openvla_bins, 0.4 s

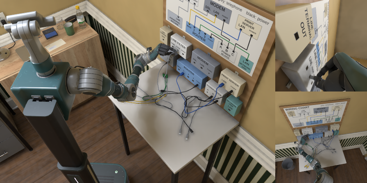R 210 -238 1481, 96 20 -21, -4 -64 -77, 0, tips 14 35 125, 16 55 126, 7 45 63, -10 43 56, -22 42 51. Base. Camera 1248, -8 -64 -76

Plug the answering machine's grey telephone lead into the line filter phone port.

128 128 128 128 128 128 0 128 128 128 128 128 128 128 128 128 128 128 128 128 128 128 128 128 128
